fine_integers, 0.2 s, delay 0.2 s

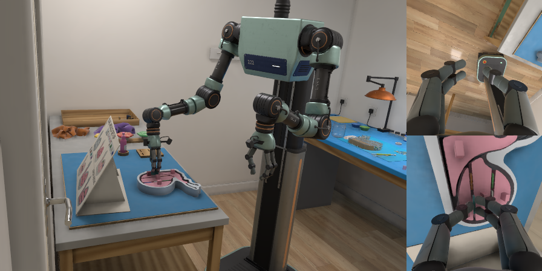R 500 -240 80, 10 29 -95, 32 90 31, 0, tips 0 -8 145, 12 9 146, -12 8 146. L 444 281 235, 0 0 -100, 0 -100 0, 30, tips 0 24 146, 12 -23 147, -12 -23 147. Base. Camera 1369 973 691, -66 -70 -29, -74 67 8
49967,-23981,8002,5160,30129,4738,0,0,-841,14525,1151,863,14601,-1152,808,14632,44364,28105,23523,31413,-2,-33,3012,0,2426,14571,1151,-2295,14684,-1152,-2295,14684,0,0,0

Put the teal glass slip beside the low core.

49950,-24016,7745,4974,30193,4745,37,0,157,14092,1152,83,14298,-1152,40,14269,44382,28122,23509,31412,-2,-16,2958,0,2489,14618,1151,-2256,14695,-1152,-2256,14695,2,-5,-2
